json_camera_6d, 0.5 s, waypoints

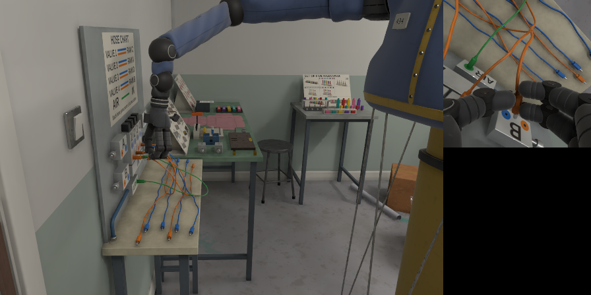R -236 34 1183, -14 97 22, 62 26 -74, 3, tips 0 -13 159, 15 11 160, -15 13 161. Base. Camera 606, 1 -95 -32
{"arm": {"position": [-0.236, 0.034, 1.183], "rotation": [0.774, -0.026, 0.633, 0.617, 0.258, -0.744], "gripper": 0.003, "thumb": [0.000, -0.013, 0.159], "index": [0.015, 0.011, 0.160], "middle": [-0.015, 0.013, 0.161]}, "base": [0.000, 0.000, 0.000]}

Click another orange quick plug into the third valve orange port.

{"arm": {"position": [-0.246, -0.001, 1.288], "rotation": [0.947, 0.075, 0.313, 0.277, 0.309, -0.910], "gripper": 0.000, "thumb": [0.000, 0.003, 0.148], "index": [0.015, -0.001, 0.153], "middle": [-0.015, -0.003, 0.152]}, "base": [0.000, 0.000, 0.000]}
